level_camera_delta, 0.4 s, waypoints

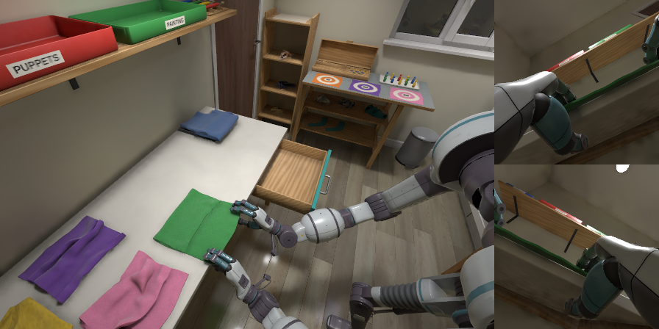R -17 865 602, -94 16 30, -14 -99 9, 56, tips 21 20 153, 30 96 154, 6 96 154. L -99 870 398, -85 17 50, 16 98 -6, 56, tips 21 -20 153, 30 -96 154, 6 -97 154. Base. Camera 1649, 3 68 73, 100 -4 0

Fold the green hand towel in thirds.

R500503500500500500501t500500500m500500500 L500502500500500500501t500500500i500500500
